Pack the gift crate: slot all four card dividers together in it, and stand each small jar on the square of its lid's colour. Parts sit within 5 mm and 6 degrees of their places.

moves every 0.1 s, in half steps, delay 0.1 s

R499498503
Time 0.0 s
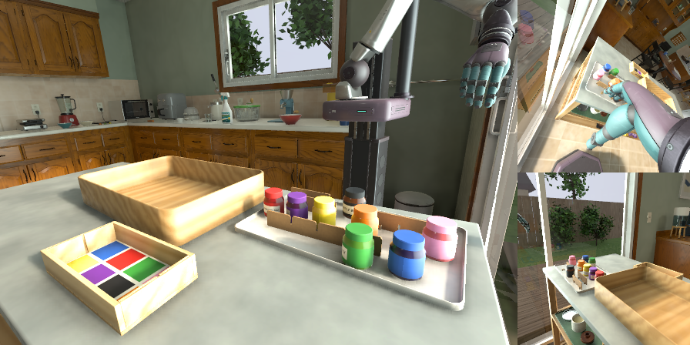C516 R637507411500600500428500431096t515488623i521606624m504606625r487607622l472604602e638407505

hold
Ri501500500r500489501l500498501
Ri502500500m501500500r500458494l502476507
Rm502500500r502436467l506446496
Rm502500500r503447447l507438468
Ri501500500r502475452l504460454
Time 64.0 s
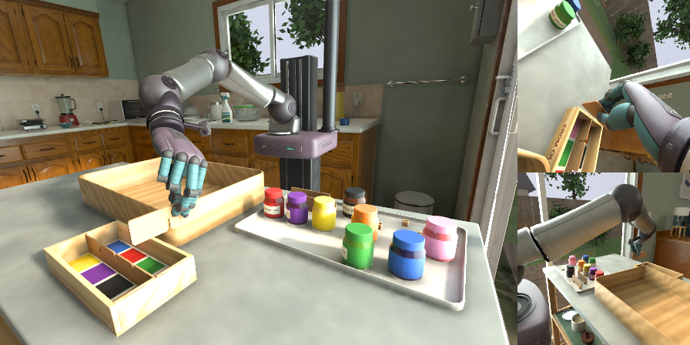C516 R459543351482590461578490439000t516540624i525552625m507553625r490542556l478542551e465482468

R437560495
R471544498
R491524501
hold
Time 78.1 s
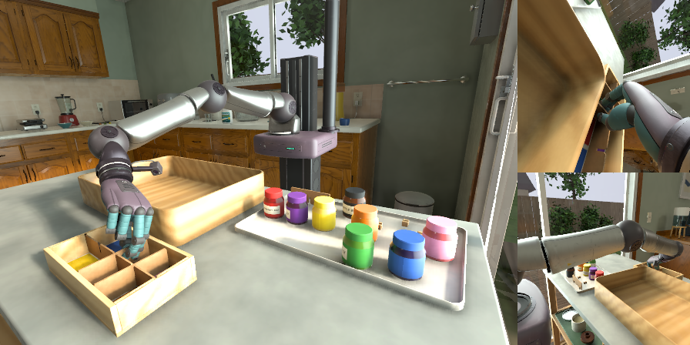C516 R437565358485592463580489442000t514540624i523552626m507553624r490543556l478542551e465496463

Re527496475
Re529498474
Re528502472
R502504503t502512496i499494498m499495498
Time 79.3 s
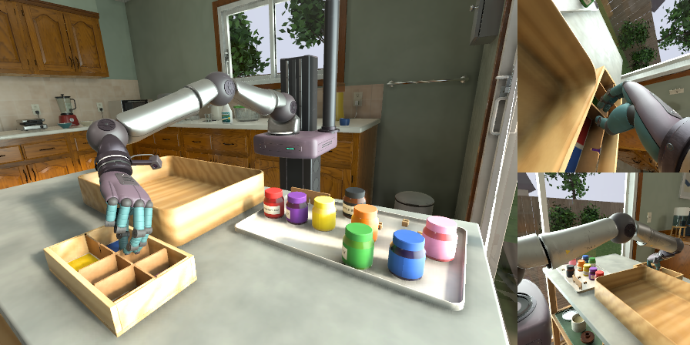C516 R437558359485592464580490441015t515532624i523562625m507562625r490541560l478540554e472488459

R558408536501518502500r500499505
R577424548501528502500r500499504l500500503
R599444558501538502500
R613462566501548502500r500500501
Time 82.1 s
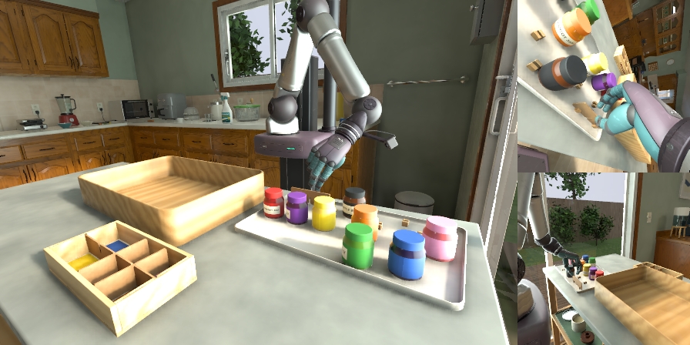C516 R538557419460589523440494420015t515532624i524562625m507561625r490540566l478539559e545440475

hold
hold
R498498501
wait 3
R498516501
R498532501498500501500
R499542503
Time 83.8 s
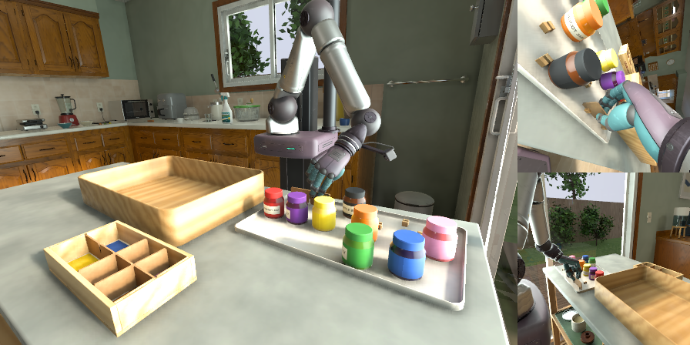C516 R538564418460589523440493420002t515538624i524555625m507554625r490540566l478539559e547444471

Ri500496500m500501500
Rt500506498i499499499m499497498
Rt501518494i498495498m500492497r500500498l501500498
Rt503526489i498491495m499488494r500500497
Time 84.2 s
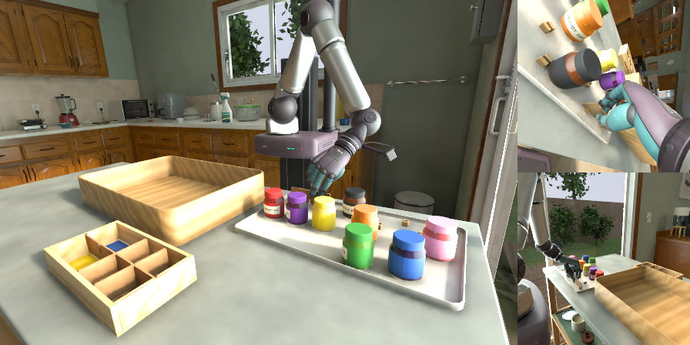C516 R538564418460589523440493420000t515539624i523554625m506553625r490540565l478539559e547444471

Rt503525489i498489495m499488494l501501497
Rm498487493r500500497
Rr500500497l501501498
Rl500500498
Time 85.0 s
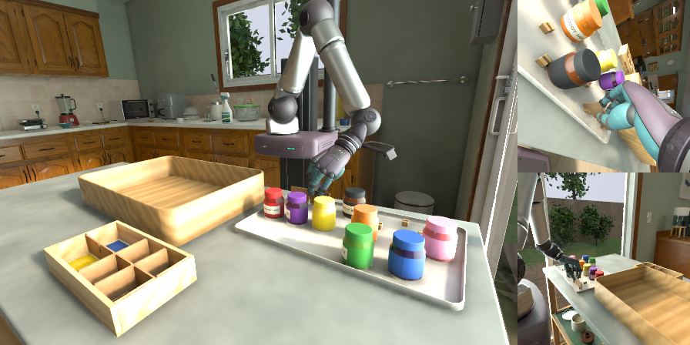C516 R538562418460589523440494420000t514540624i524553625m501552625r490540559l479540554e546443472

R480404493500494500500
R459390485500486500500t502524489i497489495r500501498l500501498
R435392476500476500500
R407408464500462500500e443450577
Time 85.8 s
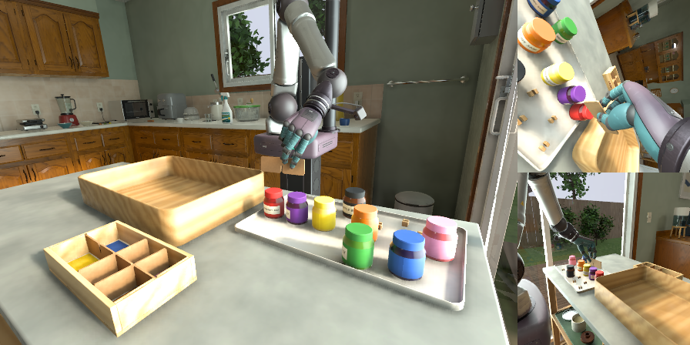C516 R516538408455589510467494406000t515540624i523554625m501551624r490542556l478542551e531429490

R366494449498440501500
R375498453499442498500
R385500458499448498500t501524490i498488495r500501500
R396500461499452498500
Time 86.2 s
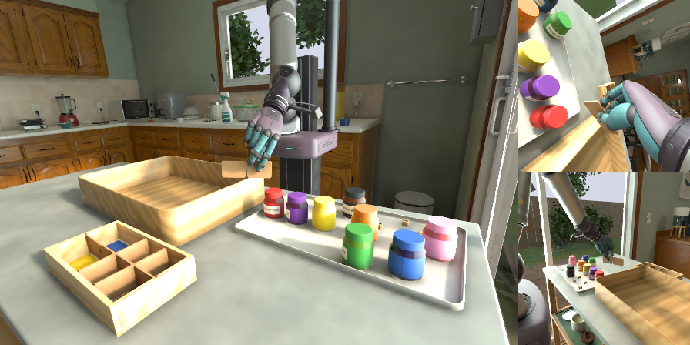C516 R493536398455589493503493400000t515540624i523553625m501551624r490543556l478542551e522429491

R404502466500456500500
R407500468500458500500t500524489i497487494m503487492
R404498466500458500500
R391494457499452498500m502488493
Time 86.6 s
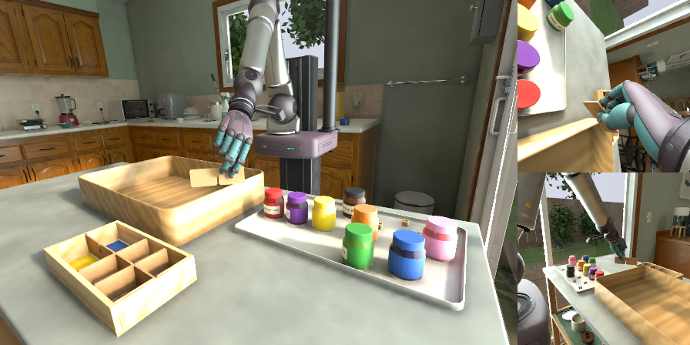C516 R478537391458589483527494404000t515540624i524553625m507551625r490543556l478542551e504432490

R376494450499446498500m499491495
R365494447497440499500m497493497
R358496447497440499500
R358498447497440499500i497488495m498490495e393600456
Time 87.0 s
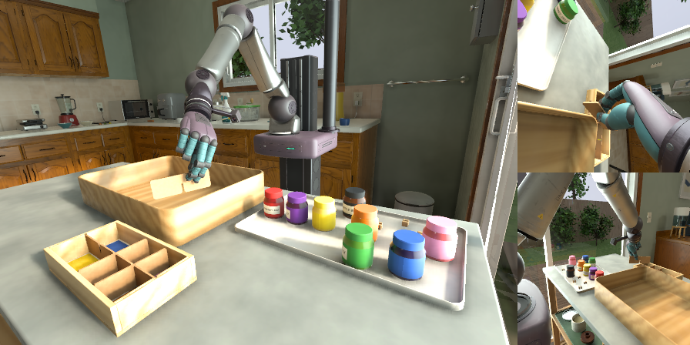C516 R460537383465589472552494415000t515540624i524553625m507553625r490543556l478542551e488439489

R360502447498444501500m499487493
R367510450498452501500
R375520453500462500500
R393546460500474500500
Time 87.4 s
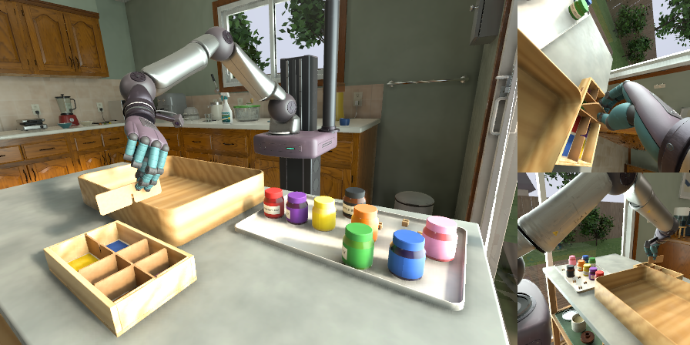C516 R436538373476589461577493436000t514540624i524552625m507553626r490543556l478542551e468462478

R415568466500484500500
R446576478498492501500
R472566488498496501500
R491540496t502523490
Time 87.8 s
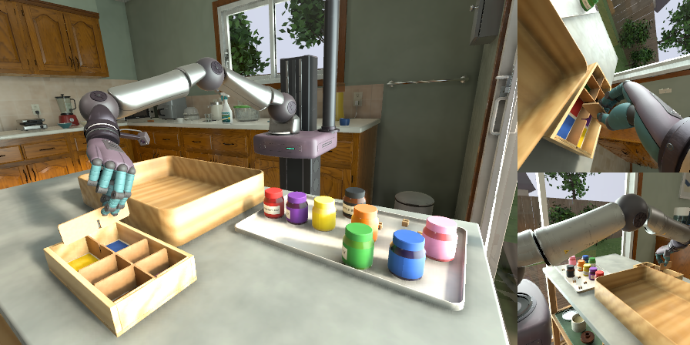C516 R424549368479589460581493442000t514540624i524552625m507553626r490543556l478542551e462482470

R498520501
hold
hold
hold
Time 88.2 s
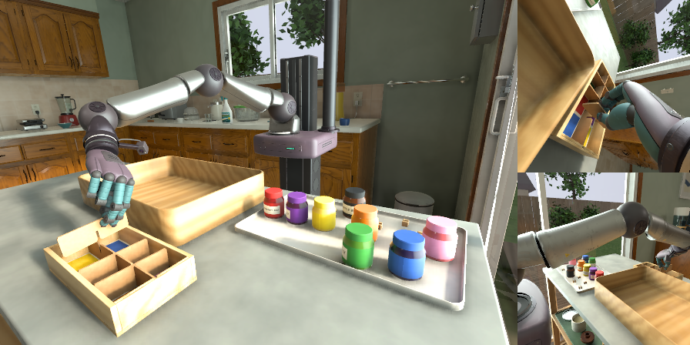C516 R424552368479589460582493443000t515540624i524552625m507553626r490543556l478542551e462484470

hold
hold
hold
R502496503
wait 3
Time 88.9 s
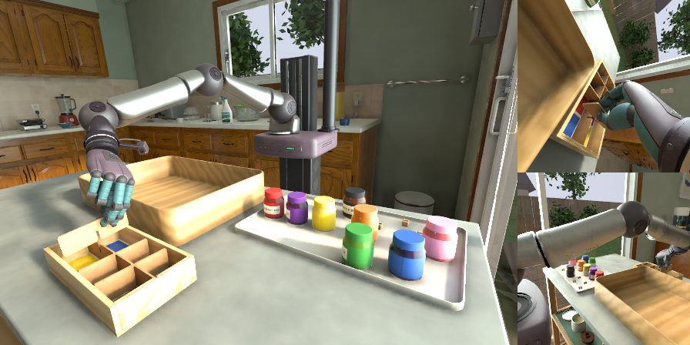C516 R424552368479589460582493443000t515540624i525552625m507553626r490543556l478542551e462484470

R501498502
Rt502523490m498487492
hold
R504502502m500486491
R504510502i496488494m503484490
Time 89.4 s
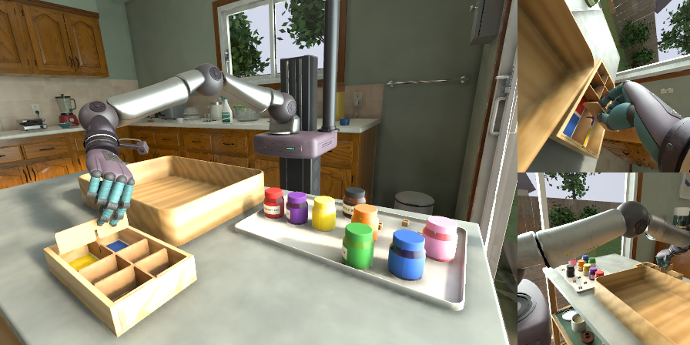C516 R424552368479589460582493443000t515540624i524552625m502551624r490543556l478542551e462484470

R505522501499502498500
R503536501500504496500t502524489m500488493
R500546500500506496500t501524489m499490494
R500552500498506497500
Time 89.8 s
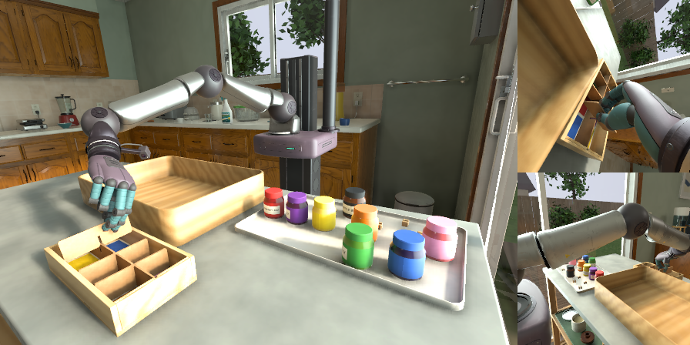C516 R425557368480589460580492441000t516540624i523553625m507551624r490543556l478542551e461486470

R499550503496506500500m498491495
R501544502493504504500i497488495m497492496
R502532503493502504500
Rm499488494
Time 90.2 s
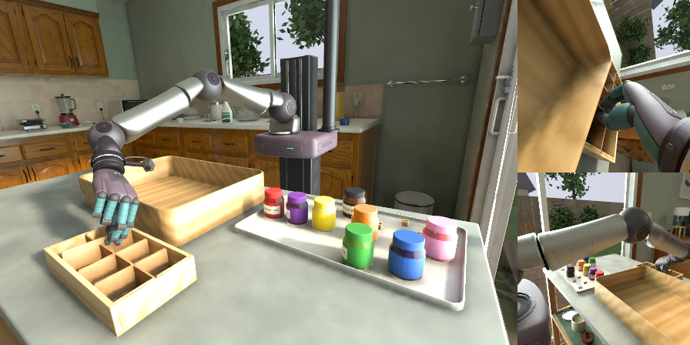C516 R425563368478588457579491439000t515540624i523553625m505552624r490543556l478542551e460488471

hold
Ri498489495m501486493
Rm503484491
hold
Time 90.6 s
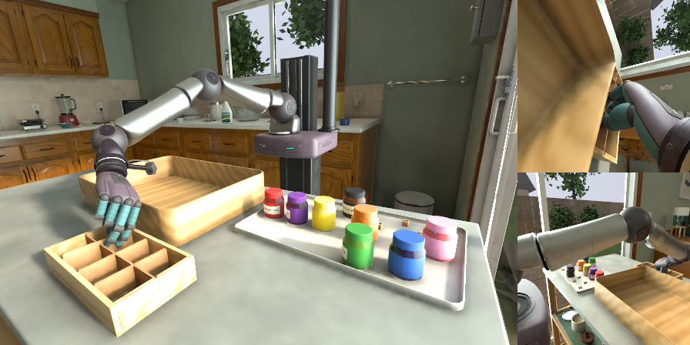C516 R425563368477587456579490440000t514540624i522552624m504552624r490543556l478542551e460488472

R498508501503500501500t504527488i498488495m501485492
R497500499516496500500t503529486i498487494m499487493
R495490496531492501500
R495488496531492501500m499486492
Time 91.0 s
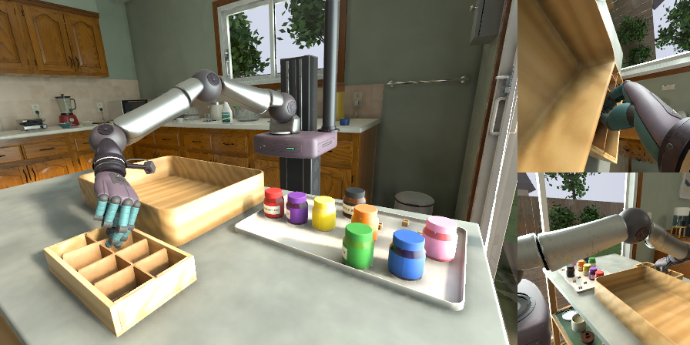C516 R424563368478590462580494441000t514540624i522553625m504552624r490543556l478542551e461490468

R499488498522494501500m501484490
R501496502
R502504503503500501500m499486492
R502512503498500504500
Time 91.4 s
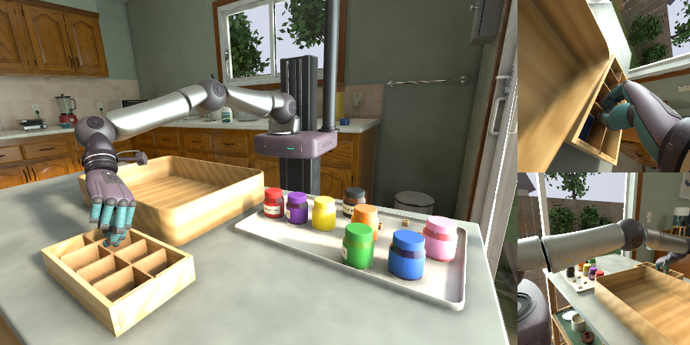C516 R424563367479593470582500442000t515540624i522552625m506552624r490543556l478542551e464495464

R503518505496500505500
Rm498488493
R503510505497500502500
hold
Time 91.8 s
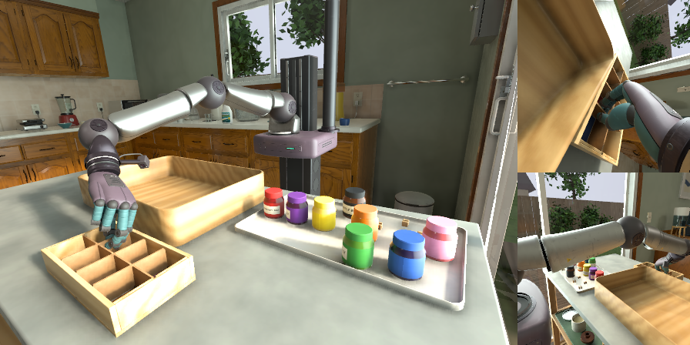C516 R424564367477592468582500442000t515540624i522552625m507552624r490543556l478542551e464494465

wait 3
R502504503t501518493i499492496m499492496
R502498503t500503499i500499499m500499499
Rt500498500i500502500m500502500
R502494503t500496500i500503500m500503500
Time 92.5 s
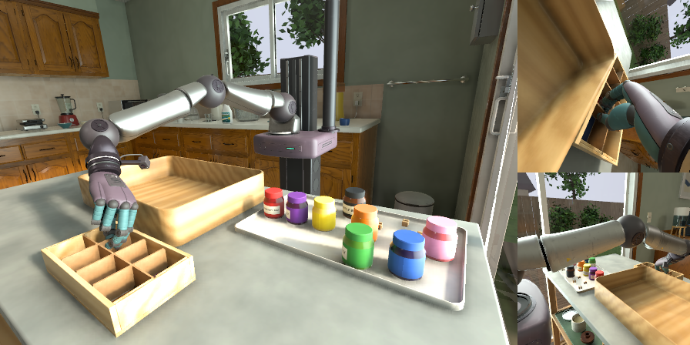C516 R424564367476591467582500442000t515539624i523554625m507553624r490543556l478542551e463493465

R502480503t500494500i500506500m500507500r500499501l500499501
R503458505t500498500i500503500m500503500r500499502
R516426507t500490500i500512501m500512501r500500504l500500503
R532404511501502497500t500479500i500520501m499520501r500499504l501499503
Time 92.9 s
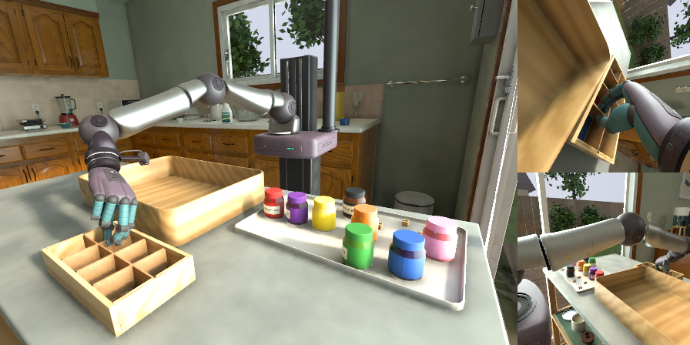C516 R425559368477592467582500442011t514534624i523560625m507559625r490542558l478541552e464489466

R565398516502506496500t500479500i501520500m499521500r500497504l501498504
R596414525503510494500i501514500m499515500r500498504l501498504
R623438532504514491500r500498504l500500503e554364540
R637458536505518488500t501498500i500503500r500500502l500501503
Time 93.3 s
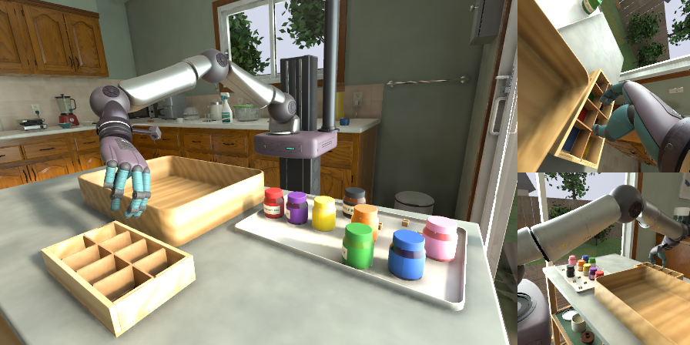C516 R435546370477592469579499439051t514514624i524579625m506580625r490540563l478539557e467474470

R642476537506522487500r500500502l500500502
R645488538507524484500
R645496538507524484500r500500502
R643498539507524484500l501500501
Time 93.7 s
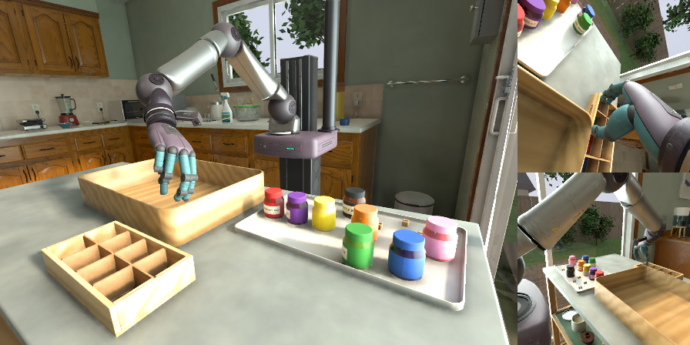C516 R461542376482595475570495429054t515513624i523581625m506581625r490540565l478539559e479452478

R643498539507524484500
R645498538507524484500
R643498539505524485500
R643498539506522487500
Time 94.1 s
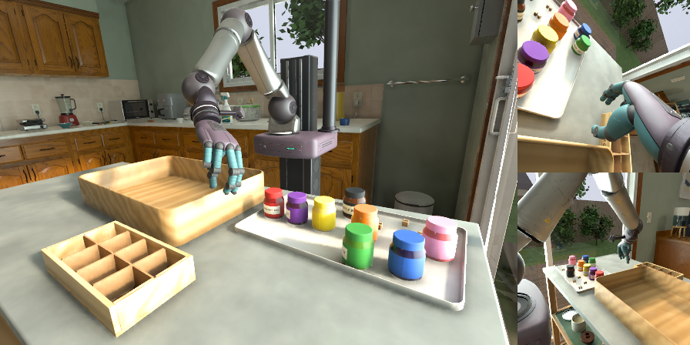C516 R484542382487597481559492420054t515513624i523581625m506581625r490540566l479539560e489442483

R643498539506522487500
R643498539507522484500
R643498539507524484500
R642498537507524484500
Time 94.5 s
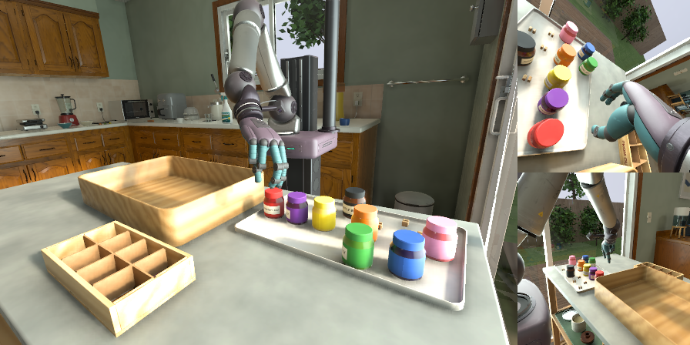C516 R508542388492599486547491412054t515513624i523581625m506581625r490540566l479539560e499436486

R642498537505524485500
R642500537505522485500
R642504540506520487500
R641508538506518490500
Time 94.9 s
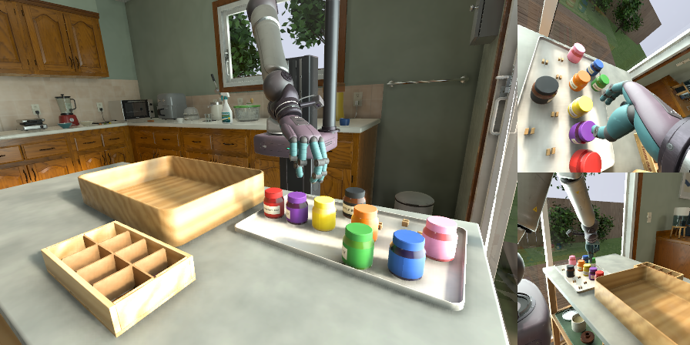C516 R532542394499599490535491407054t515513624i523581625m506581625r490540566l479539560e511432487

R638516538504514491500
R625526536501510495500
R592536527
R558542517
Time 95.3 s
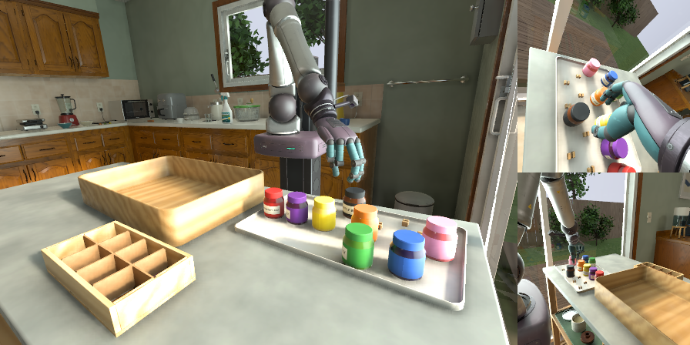C516 R553546400502600491528491404054t515513624i523581625m506581625r490540566l479539560e522431486

R528532509
hold
hold
hold
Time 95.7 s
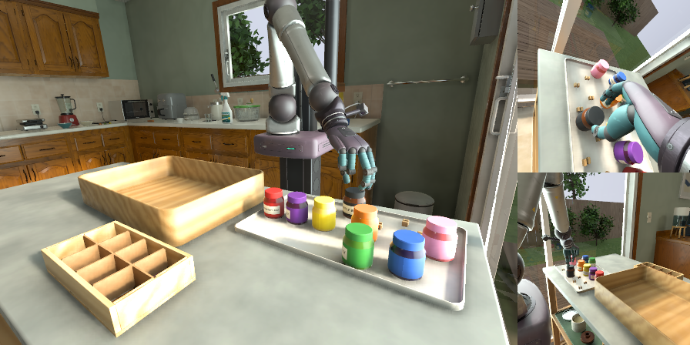C516 R556550400502600491528491404054t515513624i523581625m506581625r490540566l479539560e521433482

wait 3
R498512504e479510484
R498526504502502499500t500506500i500494500m500494500e468520473
R498536504t500504500i500498500m500499500e460526463
R498534501t501515498i500493499m500493498r500501498l500500498e465526465
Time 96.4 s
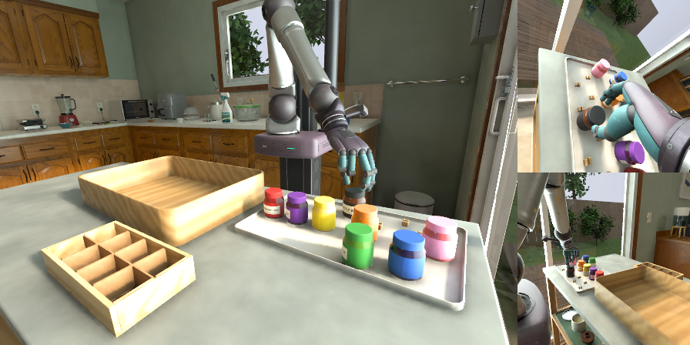C516 R556552400502600492528491404052t515513624i523580625m506580625r490540566l479539560e519434480

R498524501t500504500i500495500m500495500r500501500l500499500e476520475
Rt500499500m500496500e487512486
Rt500505499i500497500m500499500
R499498503t501522495i499492499m500493498r500500498l500501498
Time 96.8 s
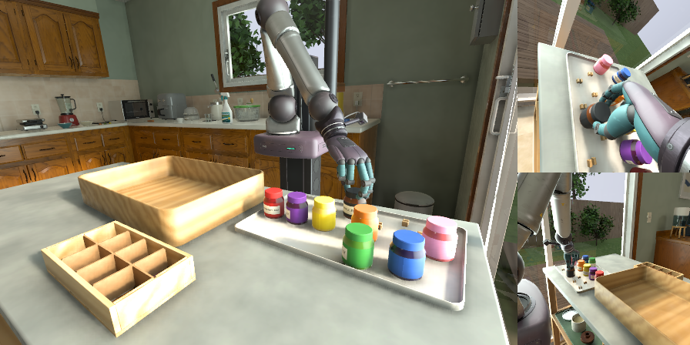C516 R556556400502600492527492404041t515519624i524575625m506575625r490540566l479539559e514438476

R499482503t503535489i499486497m500488496r500500497l501500497
R497464502t504535488i498484496m499486495l501501497
R490436499t504535488i498480495m499483495r500500497l501501497
R481412495r500500497l501501497
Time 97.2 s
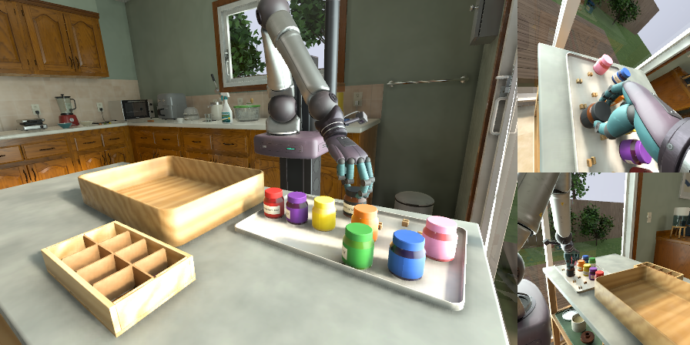C516 R556554400502600492527492404037t515523624i524576625m506575624r490540563l479539557e518435480

R457402481497504499500t503533489i498481496e588456579
R430402467497508499500t503531489i499483496m500485495r500500497l500500498e564470562
R398426456499514498500t503528491i499485497m500487496l500500498e528488528
R376456447500520500500t502525493i499486497m500489497r500501497l500500498
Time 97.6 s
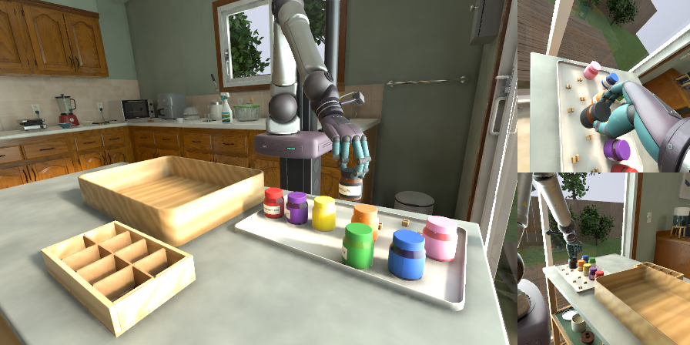C516 R550541398503600492526491404037t515522624i523575625m506574625r490540560l479540554e528430489

R367480443500524500500t502523494i499487498m500490498l500501498
R365494440500528500500t502522495i499488498m500491498r500501498
R364498438500530500500t502521495i499489498
R364498438498530501500t502520495r499501499l500501499
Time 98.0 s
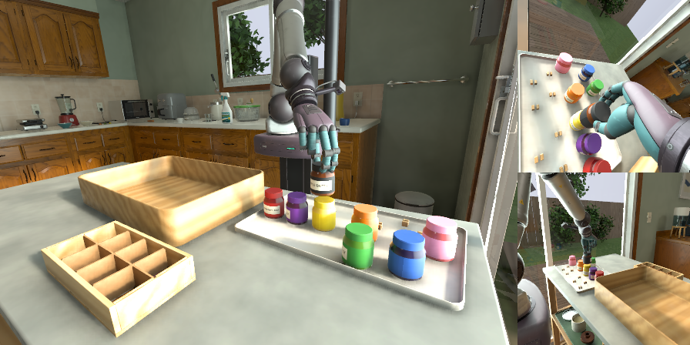C516 R527536387502600492512492401038t515522624i524575626m506574625r490541557l479541552e527431485

R363496441498530501500t502519495i498490498m500492497
R363496441499530503500
R363496441500530500500t502521495i499489498m500491498r500501499
R365498440500530500500t502523493i499487497m500490497e493548432
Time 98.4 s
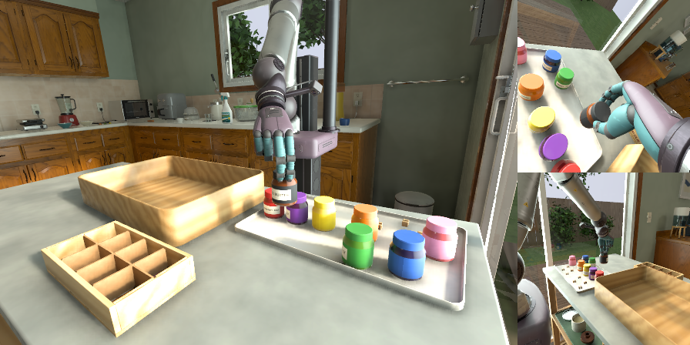C516 R505536377500600492495492400038t516522624i523575625m506574625r490542557l478542551e525437476

R365498440500530500500t502525493i499486497m500489497e490554432
R363498441498530501500e488560428
R365496440498530501500
R365496440498530501500
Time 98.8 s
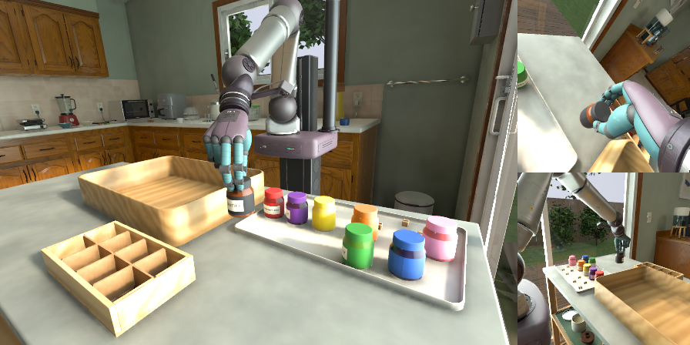C516 R486536368499600492480492402038t516522624i524575625m506574625r490543556l478542551e524443468

R365498440498530501500
R363498441498530501500
R365500440498528501500
R365504440498524501500
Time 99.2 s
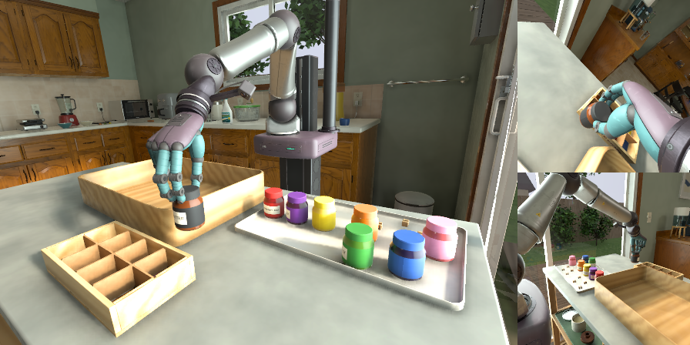C516 R464536357498600492464492407038t516522624i524575625m506574625r490543556l478542551e519455456

R369512442498520501500t502524493i498487497
R375522445498514501500
R404532459
R436540475498504501500
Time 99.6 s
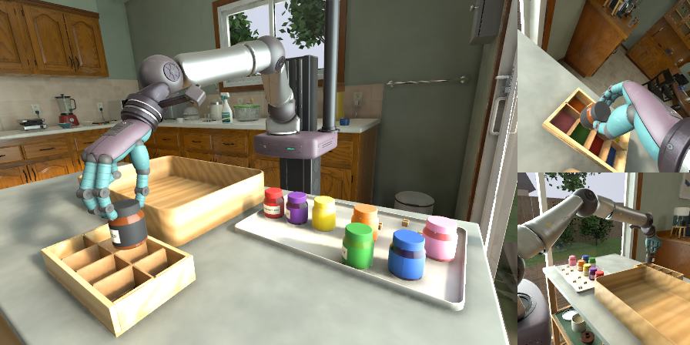C516 R440539346497600493452492412038t516522624i523575625m506574625r490543556l478542551e502479446

R470532488
hold
hold
hold
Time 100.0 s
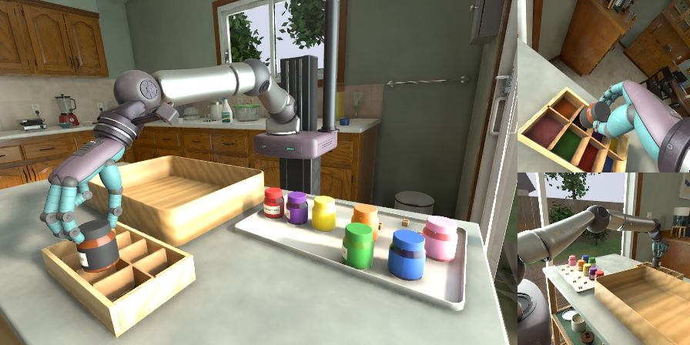C516 R434544343496600493451492413038t516522624i523575625m506574625r490543556l478542551e497486445

R499498503
hold
hold
R500504504
R500512504
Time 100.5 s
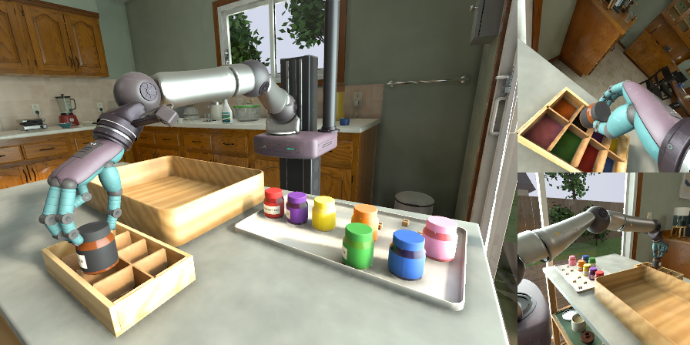C516 R434544343496600492451491413038t516522624i523575625m506574625r490543556l478542551e497486445

R500524504
R500534504502500499500
R500544504
R500548504503500501500
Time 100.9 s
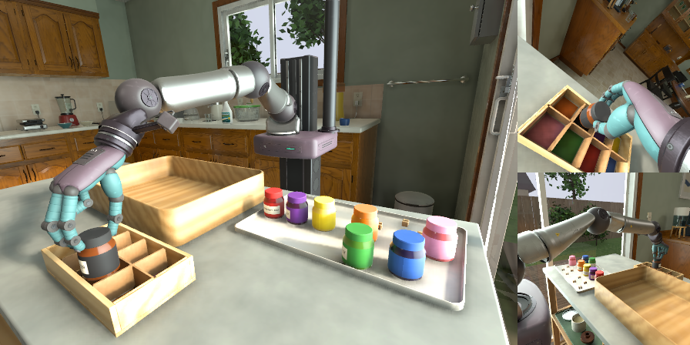C516 R434549343496600493451492413038t516522624i523575625m506574625r490543556l478542551e497488445

R500540504
R500530504
R499516503
hold
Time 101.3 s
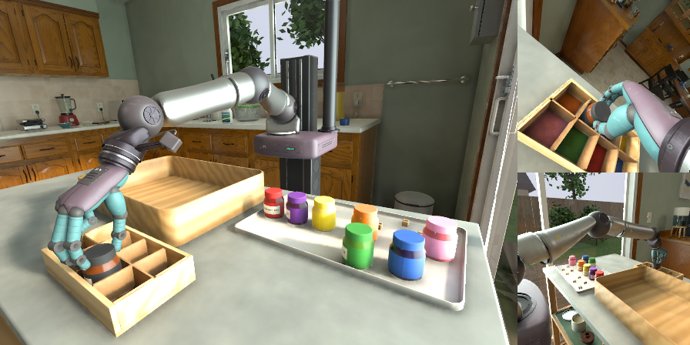C516 R434555343496600494451493413038t516522624i523575625m506574625r490543556l478542551e497491444

hold
R500500504
hold
Rt502525493
hold
Rt501513497i500493499m500494498
R501498502t500499500i500499500m500499500
R501496502t500498500i500502500m500502500
Rt500496500i499504500m500504500
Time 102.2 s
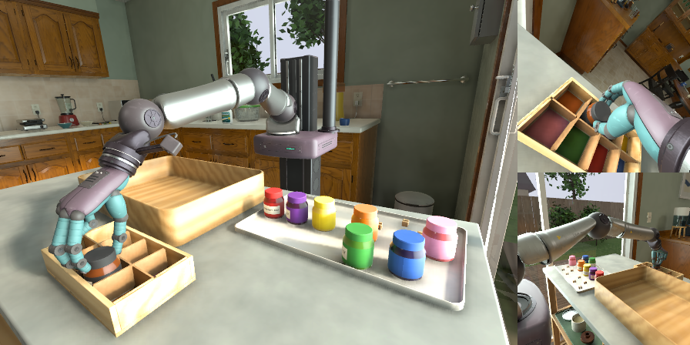C516 R434556343496600494451492413039t516521624i524576625m506575625r490543556l478542551e497491444

R500488504t500492500i500508500m500508500r500499502l500499501
R500474504t500491500m500507500r500497503l501497503
R514460513t500494500i501502500m500503500r500498506l501498505e525468499
R537456527t500498500r500499504
